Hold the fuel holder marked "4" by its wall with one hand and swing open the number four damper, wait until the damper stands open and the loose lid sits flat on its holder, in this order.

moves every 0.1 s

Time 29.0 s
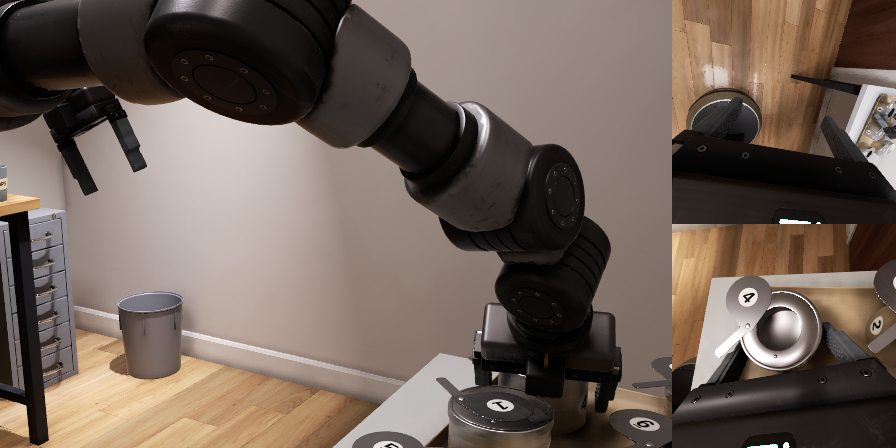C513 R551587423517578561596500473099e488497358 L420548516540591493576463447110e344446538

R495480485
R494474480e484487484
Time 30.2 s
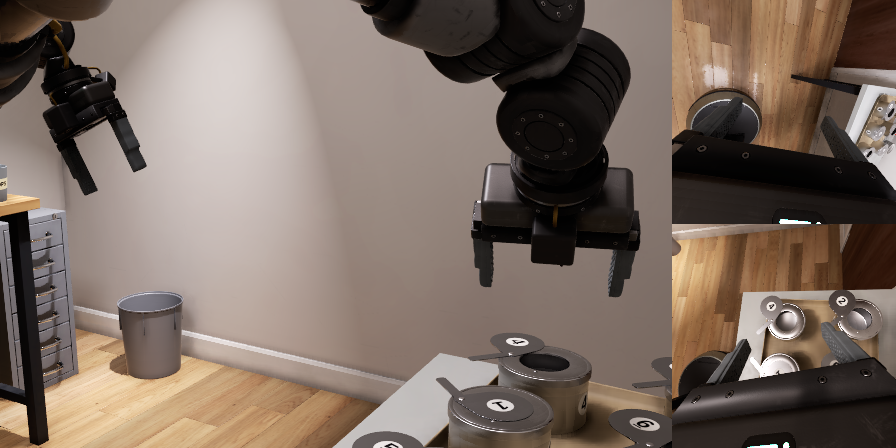C513 R548553410517578561596500473099e475480349 L420548516540591494576463447110e344446537

hold
hold
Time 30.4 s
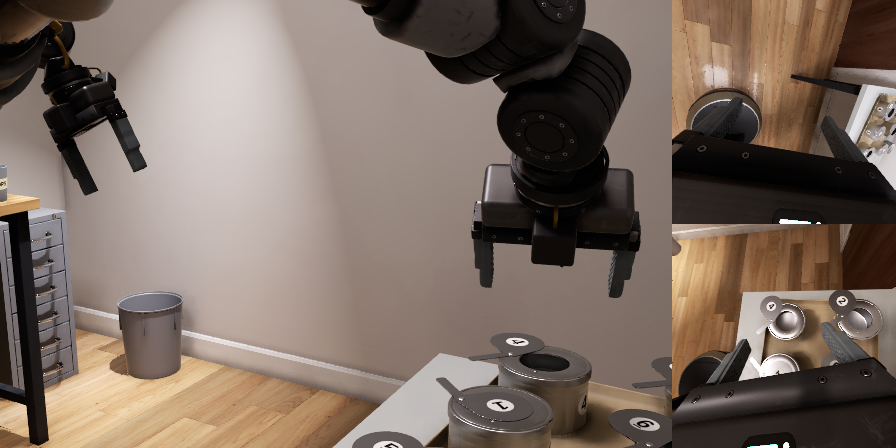C513 R548553410517578561596500473099e475480349 L420548516540591493576463447110e344446537

hold
hold
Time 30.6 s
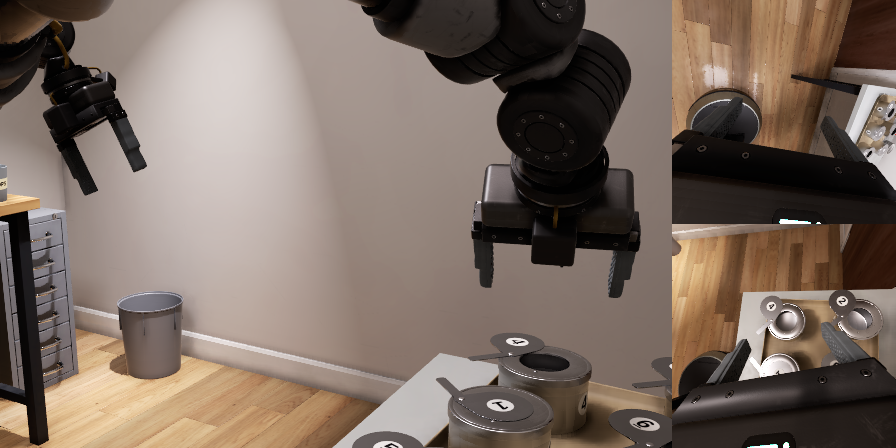C513 R548553410517578561596500473099e475480349 L420548516540591493576463447110e344446537

hold
hold
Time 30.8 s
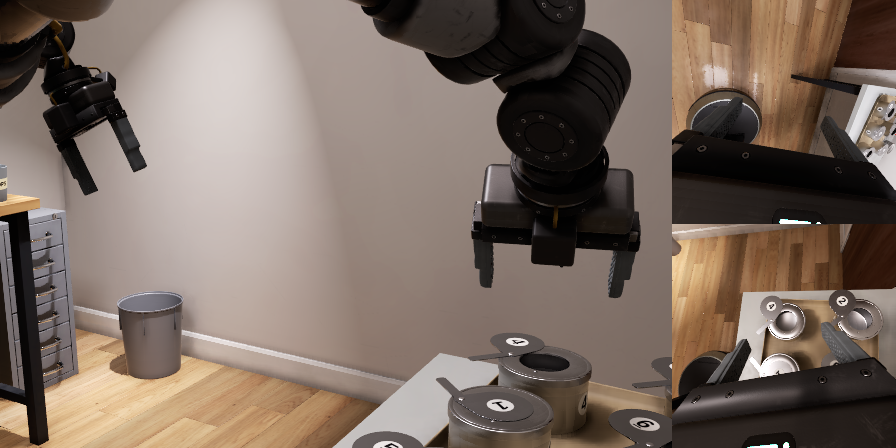C513 R548553410517578561596500473099e475480349 L420548516540591493576463447110e344446537

R500500500
hold
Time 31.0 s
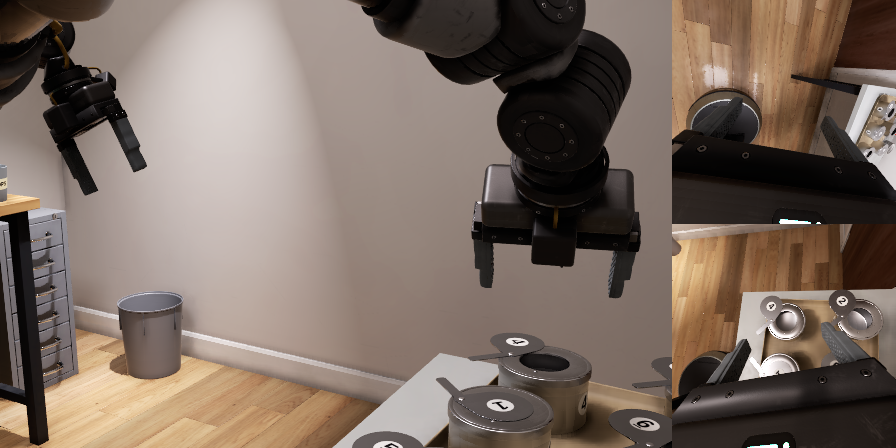C513 R548553410517578561596500473099e475480349 L420548516540591493576463447110e344446537

hold
hold
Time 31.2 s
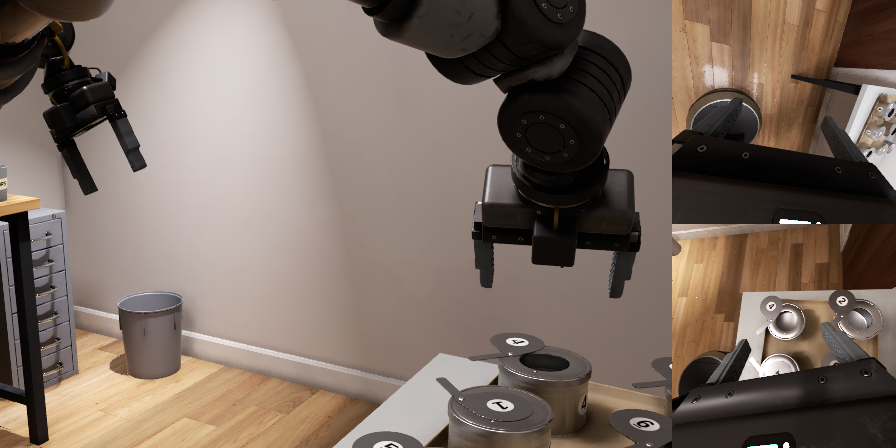C513 R548554410517578561596500473099e475480349 L420548516540591493576463447110e344446537

hold
hold
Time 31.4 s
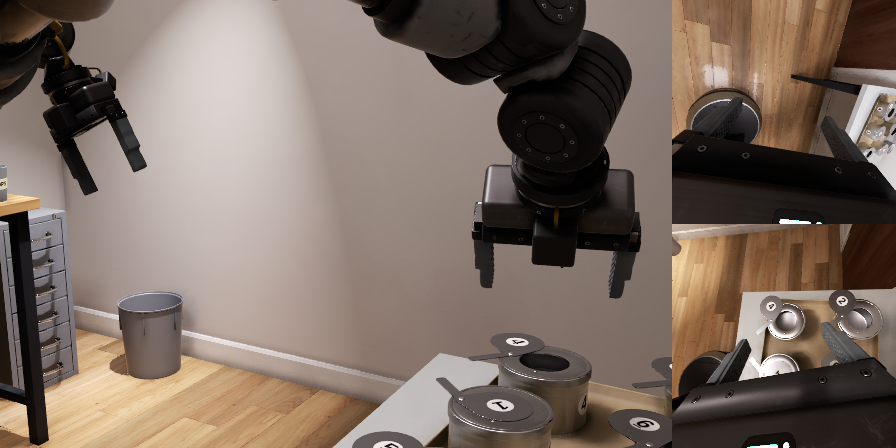C513 R548554410517578561596500473099e475480349 L420548516540591493576463447110e344446538

done
